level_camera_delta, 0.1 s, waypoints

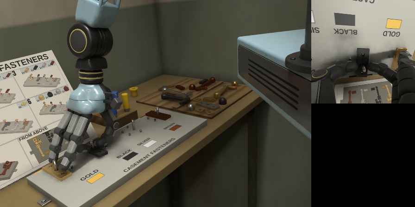R -207 369 690, -14 98 -13, -65 -19 -74, 22, tips 0 -25 159, 30 102 174, 0 20 161, -30 95 176. Base. Camera 401, -4 35 93, 99 11 0

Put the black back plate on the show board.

R500500500500500500486t500502499i500501499m500497499r500500500 B500500500
